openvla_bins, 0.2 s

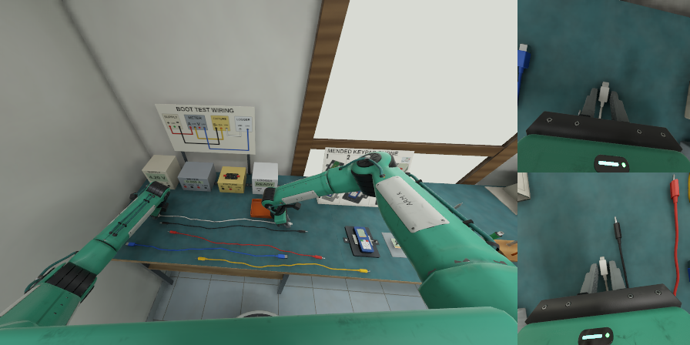R 140 242 835, 43 66 62, -6 71 -71, 22. L -511 210 867, -41 62 66, 7 -70 71, 25. Base. Camera 775, 0 -71 -70

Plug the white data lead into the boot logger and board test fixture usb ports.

128 128 128 128 128 130 0 128 128 128 128 128 128 0 128 128 128
